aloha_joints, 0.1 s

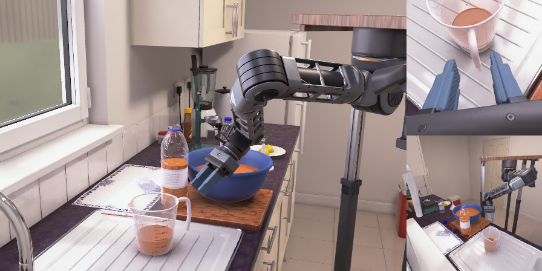R joints -7 102 125 134 143 90 -138, 716 -245 1072, 74 -4 -68, -5 -100 0, 40. Torso joints 486. Camera 1347 880 1565, -48 -84 -25, -87 49 2
[-0.117, 1.785, 2.178, 2.345, 2.500, 1.564, -2.403, 0.43, 0.486]

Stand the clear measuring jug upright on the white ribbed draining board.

[-0.115, 1.807, 2.156, 2.373, 2.468, 1.581, -2.411, 0.43, 0.487]
